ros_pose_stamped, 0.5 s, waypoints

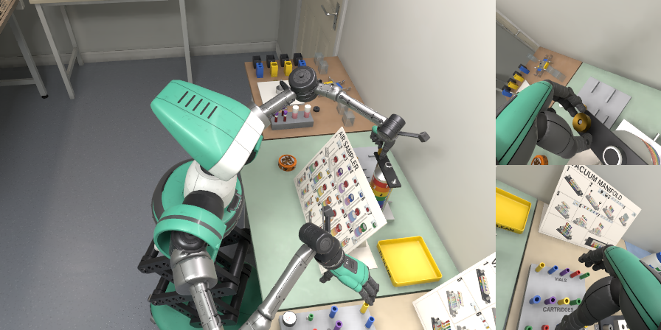R 475 -213 248, 0 0 -100, 100 0 0, 96, tips 15 -12 123, 21 106 124, 4 106 125, -13 107 122, -28 104 102. L 559 343 220, 0 1 -100, -5 -100 -1, 34, tips 15 -22 124, 24 -71 125, 6 -72 126, -10 -40 66, -21 -39 60. Base. Camera 336 -745 1188, -16 67 -72, 97 25 2
right_pose: {position: {x: 0.4745, y: -0.2134, z: 0.2481}, orientation: {x: -0.708, y: -0.707, z: 0.001, w: 0.001}}
right_gripper: {position: 0.0960}
right_thumb: {thumb_x: 0.0149, thumb_y: -0.0120, thumb_z: 0.1231}
right_index: {index_x: 0.0211, index_y: 0.1056, index_z: 0.1242}
right_middle: {middle_x: 0.0040, middle_y: 0.1063, middle_z: 0.1253}
right_ring: {ring_x: -0.0125, ring_y: 0.1067, ring_z: 0.1216}
right_little: {little_x: -0.0281, little_y: 0.1044, little_z: 0.1022}
left_pose: {position: {x: 0.5591, y: 0.3434, z: 0.2199}, orientation: {x: -1.000, y: 0.027, z: 0.002, w: 0.004}}
left_gripper: {position: 0.0342}
left_thumb: {thumb_x: 0.0151, thumb_y: -0.0222, thumb_z: 0.1244}
left_index: {index_x: 0.0241, index_y: -0.0711, index_z: 0.1253}
left_middle: {middle_x: 0.0058, middle_y: -0.0719, middle_z: 0.1257}
left_ring: {ring_x: -0.0097, ring_y: -0.0401, ring_z: 0.0660}
left_little: {little_x: -0.0213, little_y: -0.0389, little_z: 0.0596}
base: {forward: 0.0000, left: 0.0000, turn_left: 0.000}

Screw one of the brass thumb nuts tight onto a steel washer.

right_pose: {position: {x: 0.4751, y: -0.2138, z: 0.2471}, orientation: {x: -0.707, y: -0.707, z: 0.000, w: 0.000}}
left_pose: {position: {x: 0.5585, y: 0.3439, z: 0.2195}, orientation: {x: -1.000, y: 0.028, z: 0.003, w: 0.004}}
left_gripper: {position: 0.0096}
left_thumb: {thumb_x: 0.0153, thumb_y: -0.0301, thumb_z: 0.1240}
left_index: {index_x: 0.0237, index_y: -0.0638, index_z: 0.1254}
left_middle: {middle_x: 0.0064, middle_y: -0.0654, middle_z: 0.1257}
left_ring: {ring_x: -0.0097, ring_y: -0.0401, ring_z: 0.0662}
left_little: {little_x: -0.0211, little_y: -0.0389, little_z: 0.0596}
base: {forward: -0.0003, left: 0.0002, turn_left: 0.000}
